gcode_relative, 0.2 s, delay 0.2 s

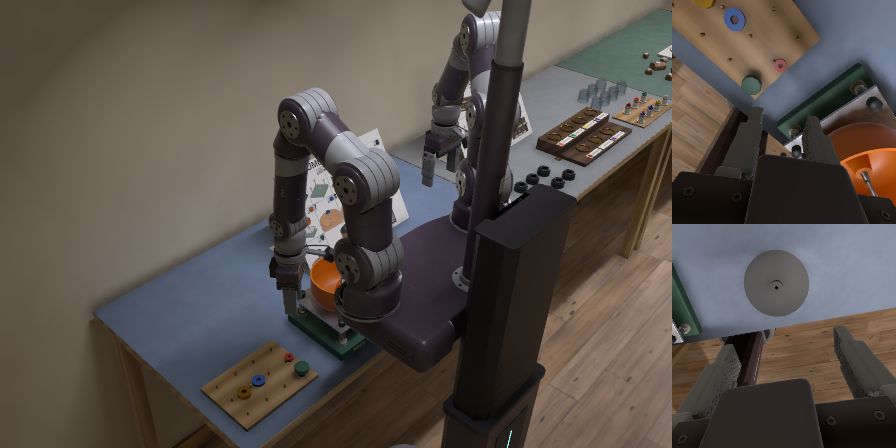R 282 -344 306, -1 1 -100, 0 -100 -1, 94. L 288 180 188, -1 -1 -100, 60 -80 1, 41. Base. Camera -595 952 1219, 57 -59 -57, -72 -70 0

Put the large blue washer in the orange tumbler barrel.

T1 G91 G1 X-0.1 Y0.4 Z0.1
T2 G91 G1 X0.5 Y24.1 Z-10.7 A0.3 B-0.2 C7.1 S40.7
